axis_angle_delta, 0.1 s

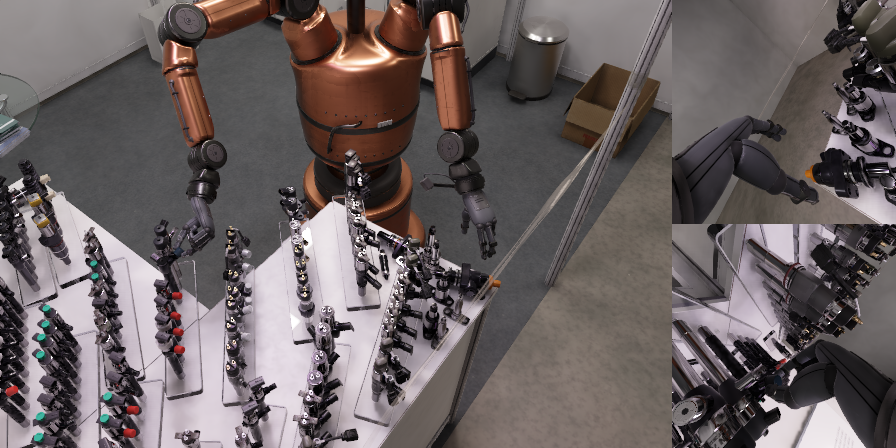R 640 -463 945, 60 -73 -33, 70 68 -23, 5, tips 13 26 105, 14 50 106, 6 38 54, -8 36 48. L 678 178 919, 17 5 -98, -94 -28 -17, 78, tips 12 6 104, 20 -85 105, 6 -84 105, -8 -34 55. Camera 1441 -177 1884, -66 4 -75, 10 99 -3

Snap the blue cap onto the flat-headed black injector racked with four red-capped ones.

right position: 0.1 -0.2 -0.2; gripper: 0.0; thumb: 0.2 1.0 -0.3; index: 0.1 -0.9 -0.3; middle: 0.0 0.0 0.0; ring: 0.0 0.0 0.0
left position: 0.0 0.0 0.0; gripper: 7.8; thumb: 0.0 0.0 0.0; index: -0.1 0.0 0.0; middle: 0.0 0.0 0.0; ring: 0.0 0.0 0.0
